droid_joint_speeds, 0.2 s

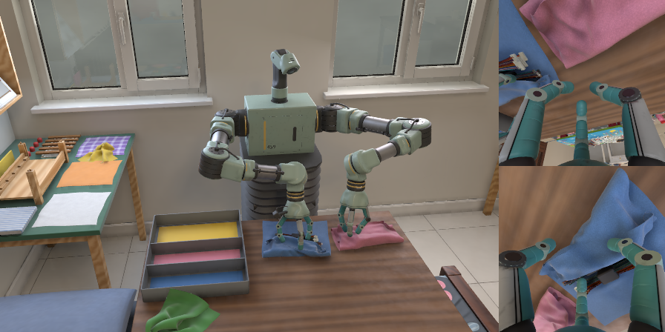R joints 93 14 -104 110 -136 94 70, 471 -2 46, 27 1 -96, -96 -3 -27, 88, tips 0 -52 147, 45 25 147, -45 26 147. L joints 100 43 -104 115 -123 86 141, 503 180 95, 23 -7 -97, -3 100 -8, 29, tips 0 22 146, 19 -11 147, -20 -12 146. Torso joints 242. Base. Camera 1643 -267 973, -88 8 -47, 10 100 -2

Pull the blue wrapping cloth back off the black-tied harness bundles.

[0.00, 0.00, -0.01, 0.12, -0.04, 0.04, 0.10, 0.38, 0.000, 0.000, 0.000, 0.000, 0.005, -0.006, 0.000, 0.000, 0.000, 0.00, 0.00, 0.00, 0.00, 0.00, 0.00, 0.00, 0.79, 0.000, 0.000, 0.000, 0.000, 0.000, 0.000, 0.000, 0.000, 0.000, 0.000, 0.000, 0.000, 0.00]
